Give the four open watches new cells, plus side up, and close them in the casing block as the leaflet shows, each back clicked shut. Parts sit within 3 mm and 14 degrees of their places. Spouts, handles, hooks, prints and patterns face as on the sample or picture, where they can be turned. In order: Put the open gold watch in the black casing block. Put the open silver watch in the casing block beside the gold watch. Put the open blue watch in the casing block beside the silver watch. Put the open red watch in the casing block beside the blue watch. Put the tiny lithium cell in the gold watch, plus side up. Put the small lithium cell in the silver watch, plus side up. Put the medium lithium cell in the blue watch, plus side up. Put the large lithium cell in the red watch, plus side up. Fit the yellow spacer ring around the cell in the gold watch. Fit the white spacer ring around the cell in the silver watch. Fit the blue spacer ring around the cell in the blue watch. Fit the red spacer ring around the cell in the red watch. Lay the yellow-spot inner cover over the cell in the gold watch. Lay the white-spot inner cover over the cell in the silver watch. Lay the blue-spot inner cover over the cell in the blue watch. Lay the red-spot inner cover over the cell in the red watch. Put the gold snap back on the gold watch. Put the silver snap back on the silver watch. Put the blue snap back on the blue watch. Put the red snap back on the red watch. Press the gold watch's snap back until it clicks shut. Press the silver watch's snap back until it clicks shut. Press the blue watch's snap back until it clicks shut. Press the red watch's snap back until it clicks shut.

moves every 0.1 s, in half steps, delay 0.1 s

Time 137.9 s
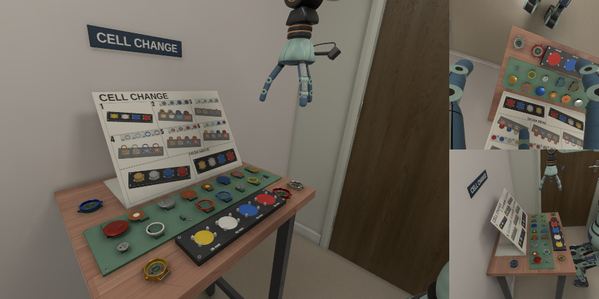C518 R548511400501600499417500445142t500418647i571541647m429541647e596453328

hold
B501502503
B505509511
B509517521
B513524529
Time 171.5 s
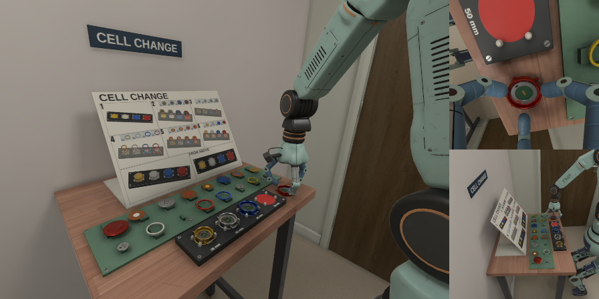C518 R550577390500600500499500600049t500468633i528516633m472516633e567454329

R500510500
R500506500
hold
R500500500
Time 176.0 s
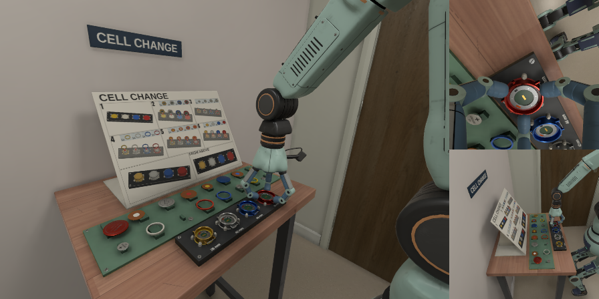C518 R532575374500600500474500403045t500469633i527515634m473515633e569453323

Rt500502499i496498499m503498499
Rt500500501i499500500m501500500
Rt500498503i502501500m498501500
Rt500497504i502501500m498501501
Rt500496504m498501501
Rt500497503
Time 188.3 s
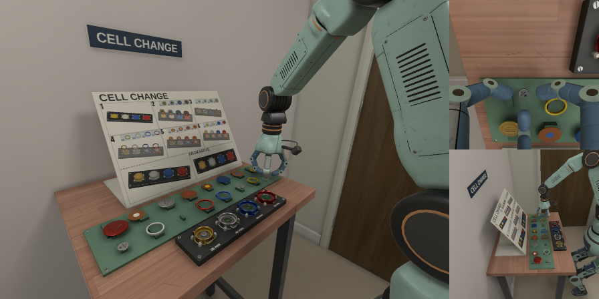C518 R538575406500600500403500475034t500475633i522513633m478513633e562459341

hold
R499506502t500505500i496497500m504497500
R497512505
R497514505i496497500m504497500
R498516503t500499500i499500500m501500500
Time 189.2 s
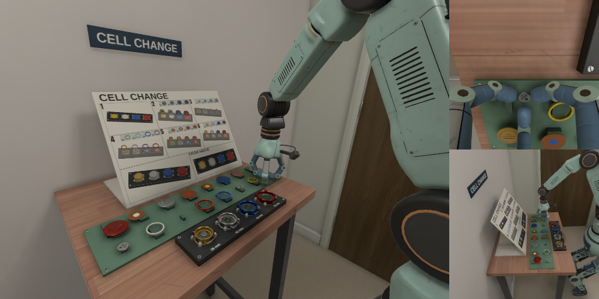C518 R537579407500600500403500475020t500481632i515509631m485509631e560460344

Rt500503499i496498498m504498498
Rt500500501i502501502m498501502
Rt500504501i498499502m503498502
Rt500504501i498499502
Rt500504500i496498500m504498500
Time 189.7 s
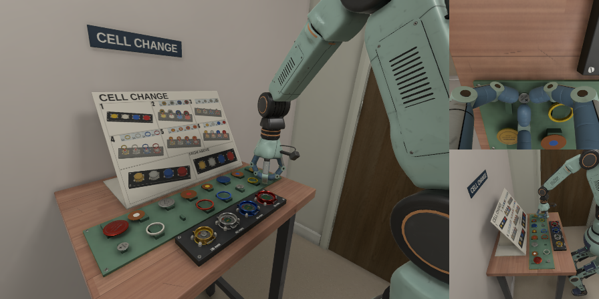C518 R538579407500600500403500475015t500484632i514508633m487508633e560460344

Rt500505500i495497500m505497500
Rt500504500i496497500m505497500
Rt500501499i498499498m503499498
hold
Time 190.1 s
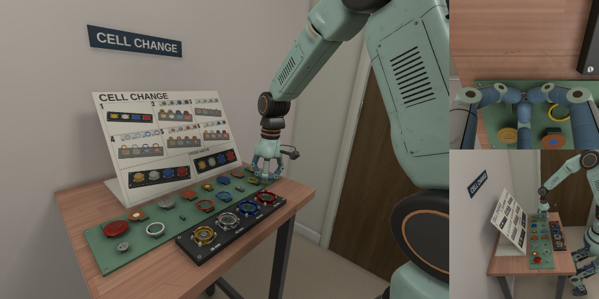C518 R538579407500600500403500475010t500487634i511507634m489506634e561460344

R500500500
R500490500m501499498
R498470496500504500500
R494454487500512500500
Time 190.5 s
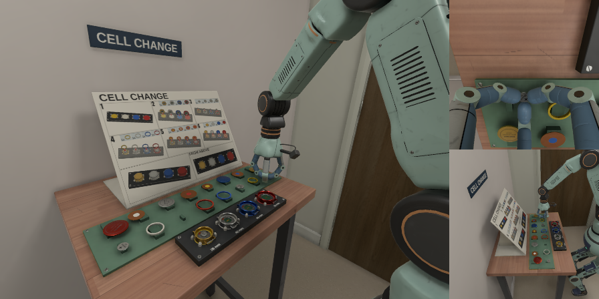C518 R537577407500600500403500476010t500486633i512507632m490506633e561460343

R478454459500522500500
R460462430500530500500
R446476406499536502500
R439488390499542502500
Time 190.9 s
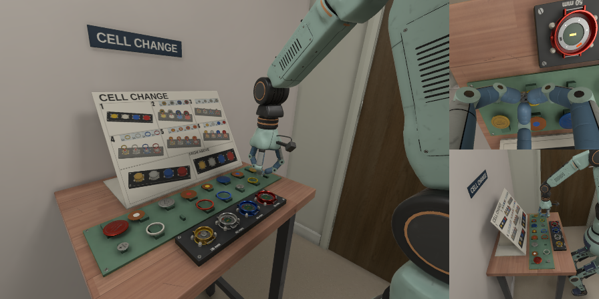C518 R531568396500600501400500494010t500486633i511507632m489506632e563456334

R437496386497542501500
R436496384497542501500
R437496386497542501500
R436496388497542501500
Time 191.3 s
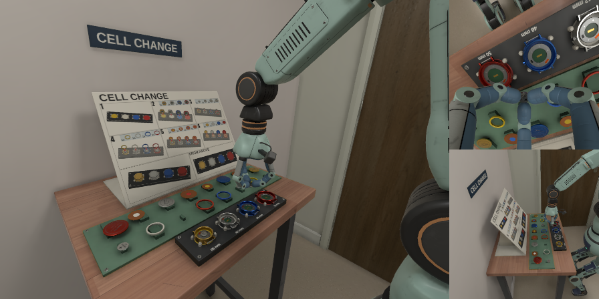C518 R518567371501600501403500525010t500486633i511507632m489506632e568453323

R442500398496538502500
R454508417498532503500
R467518441499524502500t500502498i499498499m501499500
R482526468497516501500
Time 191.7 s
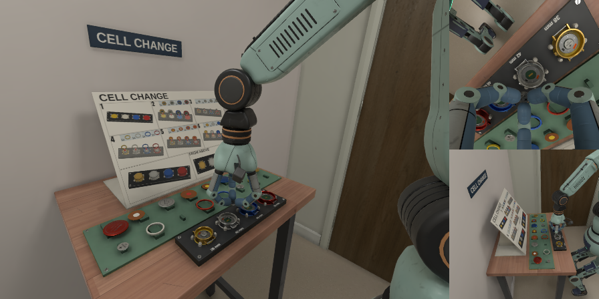C518 R507567351500600501413499549010t500486633i511507632m489506632e570452321

R490520485
hold
hold
hold
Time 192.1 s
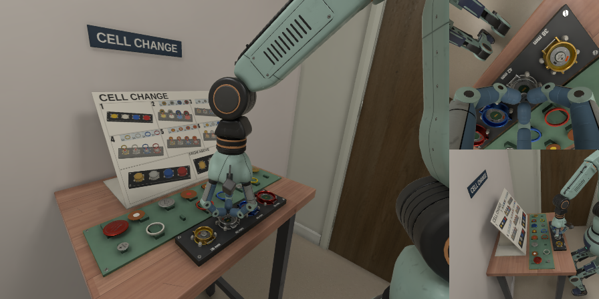C518 R505571348500600500416500554010t500487632i512506632m489506633e568453323

R499508502
R499516502
R500516500m502498498
R500512500
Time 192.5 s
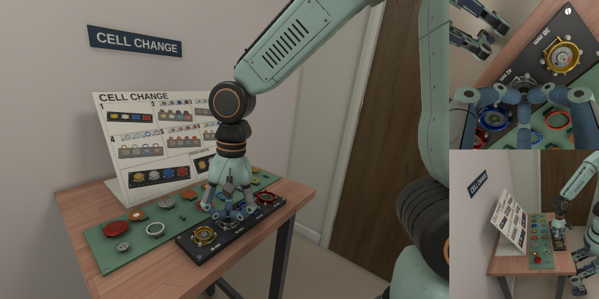C518 R505573349500600500416500554010t500487632i512506632m489506633e567453323

hold
R500504500
hold
hold
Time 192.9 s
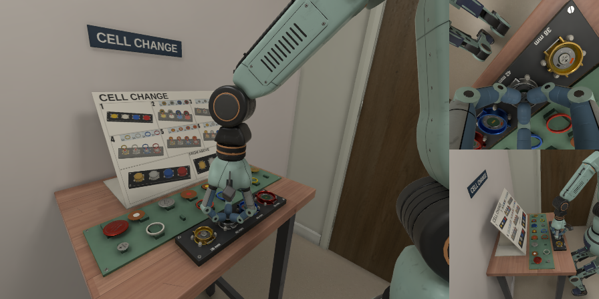C518 R505574349500600500416500554010t500487632i512506632m489506633e565454324

Rm501498499
Rt500501500i499500500m500499500
Rt500499500i501501500m499501500
Rt500497500i503502500m497502500
hold
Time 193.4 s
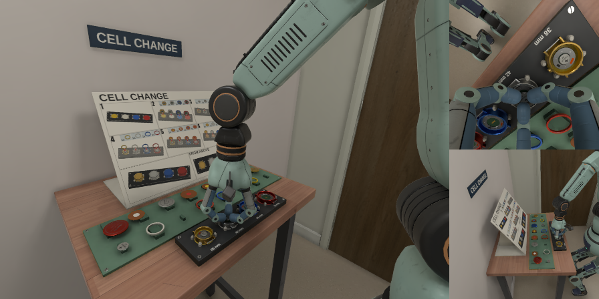C518 R505574349500600500416500554011t500487632i512506633m488506633e565454324

Rm497502500
hold
Rm499501500
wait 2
R498486499t500496500i503502500m497502500
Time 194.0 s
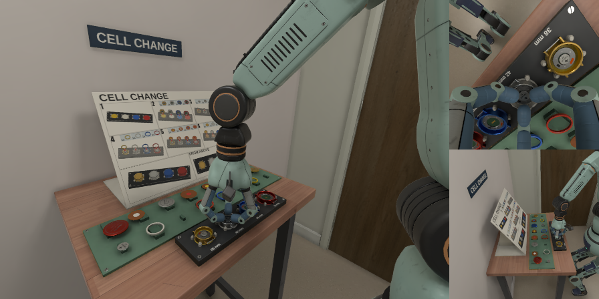C518 R505574349500600500416500554017t500484632i515508632m485508633e565454324

R491474495
R470472487500498500500
R445478479500496500500
R419486468500496500500
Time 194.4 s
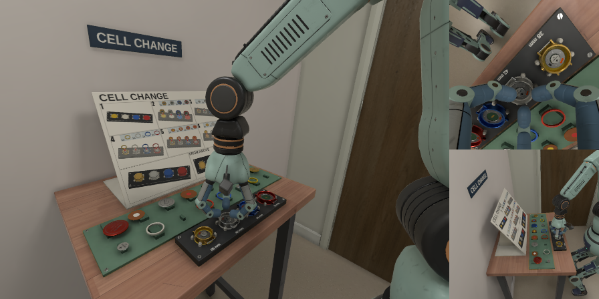C518 R502570347500600500415500553024t500480632i517510632m483510633e566453323

R402492461500494500500
R393496458500492500500
R389496456499492502500
R393498458499494502500
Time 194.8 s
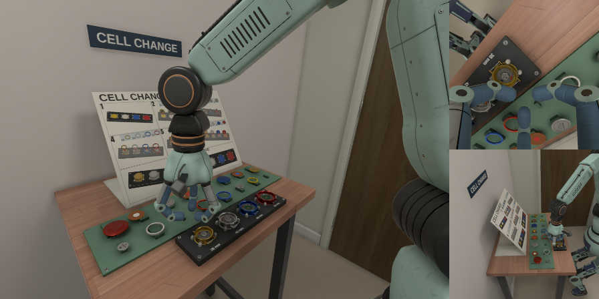C518 R482568340501600501413500549025t500480632i518510633m482510633e553457326

R394502459499494502500
R414516465499494502500
R435528473499494502500
R462534485
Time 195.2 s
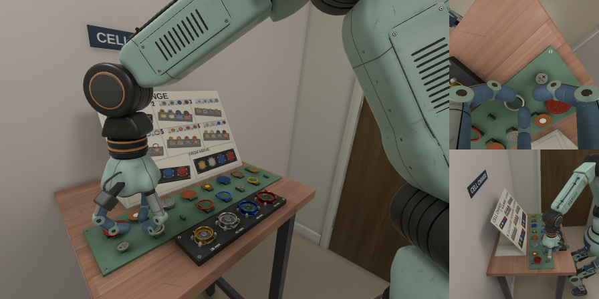C518 R460569331501600501411500545025t500480632i518510633m482510633e537464325

R481534493499498502500
R494520499
hold
hold
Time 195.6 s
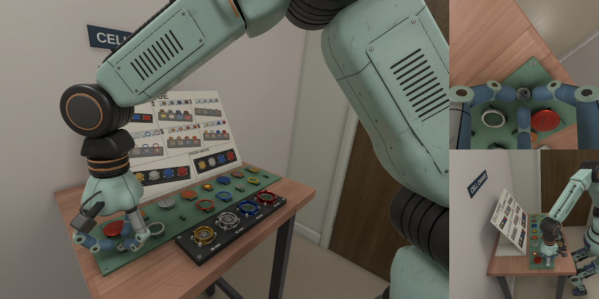C518 R455575329500600500410500543025t500480632i518510633m482510633e530468325

hold
hold
R502506501
R503510499
R503512499
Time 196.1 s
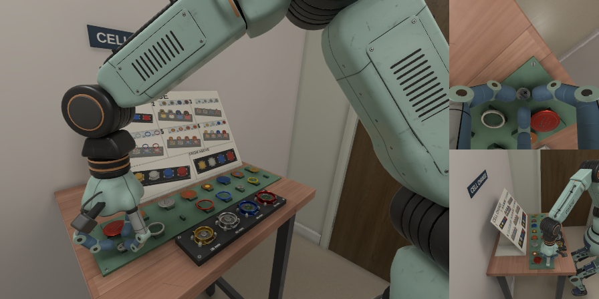C518 R455575329500600500410500543025t500480632i518510633m482510633e530468325

R500510500
hold
hold
hold
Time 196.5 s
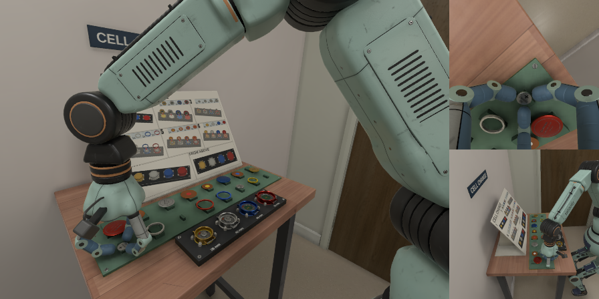C518 R455577329500600500410500543025t500480632i518510633m482510633e529469325

Rt500505501i496498500m505497500
hold
Rt500505500i496498500
Rt500504500i496498500m500501499
Rt500504500i496498500
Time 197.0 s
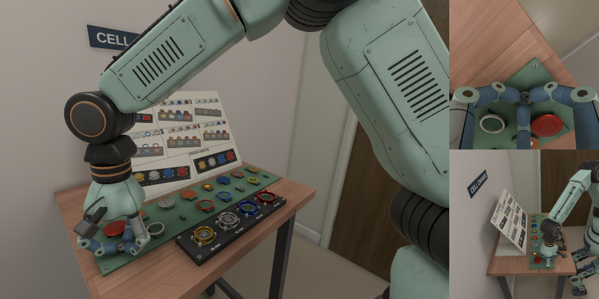C518 R455577329500600500410500543016t500485633i514508633m485508634e529469325

Rt500500499i499500499m503499498
R500500500t500500499i498499498m505498498
R500496500i499499498
R502488501m503498499
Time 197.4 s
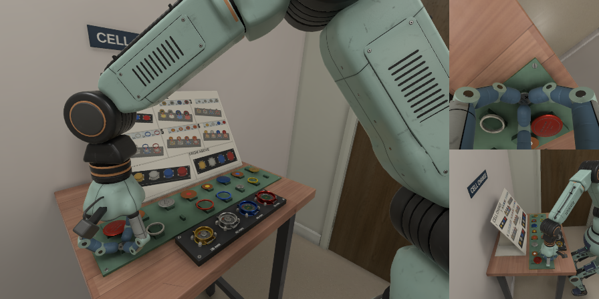C518 R455577329500600500410500543014t500486632i513508632m486508632e530469325

R505474503500508500500t500501499
R515462506500520500500
R542462520500538500500m502499499
R567472535500556500500
